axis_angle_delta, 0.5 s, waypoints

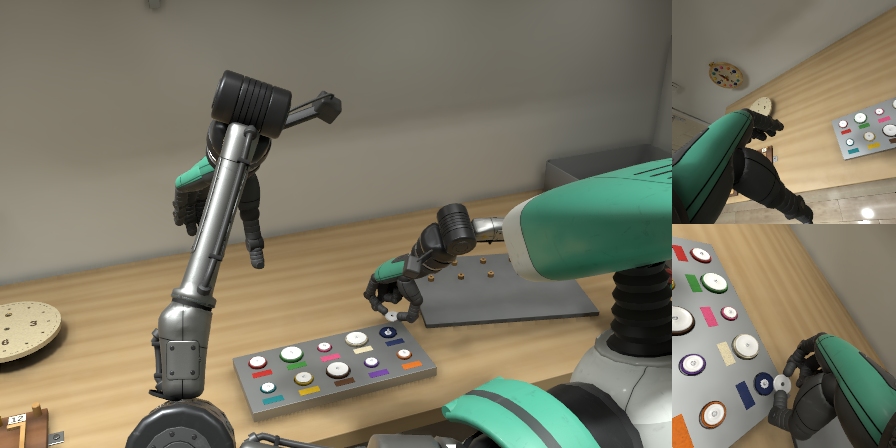R 576 -50 882, 0 1 -100, 95 32 0, 10, tips 18 29 107, 18 63 108, 6 44 67, -10 41 59, -22 40 54. L 467 285 1185, 0 0 -100, -100 0 0, 96, tips 15 12 123, 21 -106 124, 4 -106 125, -13 -107 122, -28 -104 102. Base. Camera -242 613 1578, 75 -50 -44, -57 -82 -3

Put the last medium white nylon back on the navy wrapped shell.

right position: -0.3 1.2 -1.1; rotation: -0.04 0.04 1.00 0.7; gripper: 0.6; thumb: 0.0 0.2 -0.2; index: 0.0 -0.3 -0.1; middle: 0.0 0.0 0.0; ring: 0.0 0.0 0.0; little: 0.0 0.0 0.0
left position: 0.0 0.0 0.0
base: 0.0 0.0 0.0
